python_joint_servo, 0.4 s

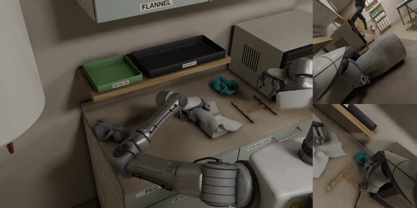R joints 60 74 -57 125 51 -58 56, 655 -240 144, 16 5 -99, 93 32 17, 49, tips 13 18 134, 25 83 135, 7 83 135, -11 84 132. L joints 50 45 -43 100 93 -50 -30, 666 61 32, 9 -35 -93, -22 91 -36, 33, tips 15 -30 133, 25 -80 135, 7 -79 135, -11 -78 132. Torso joints 662. Base. Camera -419 521 996, 78 -18 -61, -23 -97 -1
right.servo_j([1.044, 1.288, -0.993, 2.178, 0.895, -1.016, 0.969])
right.gripper.move(0.049)
right.move_thumb(0.013, 0.018, 0.134)
right.move_index(0.025, 0.083, 0.135)
right.move_middle(0.007, 0.083, 0.135)
right.move_ring(-0.011, 0.084, 0.132)
left.servo_j([0.878, 0.781, -0.754, 1.750, 1.619, -0.877, -0.515])
left.gripper.move(0.033)
left.move_thumb(0.015, -0.030, 0.133)
left.move_index(0.025, -0.080, 0.135)
left.move_middle(0.007, -0.079, 0.135)
left.move_ring(-0.011, -0.078, 0.132)
torso.move(0.662)
base.move(0.000, 0.000, 0.000)

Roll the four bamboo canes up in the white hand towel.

right.servo_j([1.044, 1.288, -0.993, 2.175, 0.897, -1.016, 0.968])
right.gripper.move(0.050)
right.move_thumb(0.014, 0.019, 0.134)
right.move_index(0.025, 0.084, 0.135)
right.move_middle(0.007, 0.084, 0.135)
right.move_ring(-0.011, 0.085, 0.132)
left.servo_j([0.879, 0.776, -0.761, 1.744, 1.616, -0.880, -0.514])
left.gripper.move(0.017)
left.move_thumb(0.016, -0.046, 0.129)
left.move_index(0.024, -0.068, 0.133)
left.move_middle(0.006, -0.071, 0.134)
left.move_ring(-0.012, -0.073, 0.131)
